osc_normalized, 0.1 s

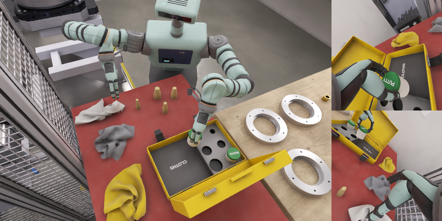R 487 -251 182, 0 0 -100, 98 22 0, 81, tips 13 -10 103, 18 89 104, 3 90 105. L 666 84 137, 0 0 -100, -96 27 0, 45, tips 13 -9 105, 18 -67 105, 4 -66 105. Base. Camera 1039 -32 792, -59 0 -81, -5 100 3

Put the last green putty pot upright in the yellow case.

[0.000, 0.000, 0.000, 0.000, 0.000, 0.000, -1.00, 0.000, 0.000, 0.000, 0.000, 0.000, 0.000, 0.000, 0.000, 0.000, 0.062, 0.085, -0.001, 0.002, -0.003, 0.019, 0.24, 0.000, 0.000, 0.000, 0.000, 0.000, 0.000, 0.000, 0.000, 0.000, 0.000, 0.000, 0.000]
